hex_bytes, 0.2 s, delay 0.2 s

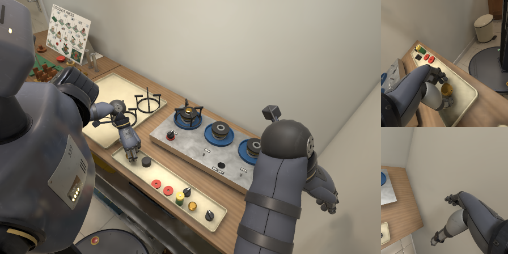R 270 439 243, 0 100 0, 100 0 6, 96, tips 15 -12 123, 21 106 124, 4 106 125, -13 107 122, -28 104 102. L -207 841 635, 0 100 0, -57 0 82, 46, tips 15 -16 124, 24 -77 125, 6 -77 125, -10 -40 66, -21 -39 59. Base. Camera 871, 6 71 70, 100 -9 0

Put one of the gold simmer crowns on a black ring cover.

800800800800800800000800800800800800800800800800800800800800800800800800800800800800A2C8017F380180081980080080C800800800800800800800800800800
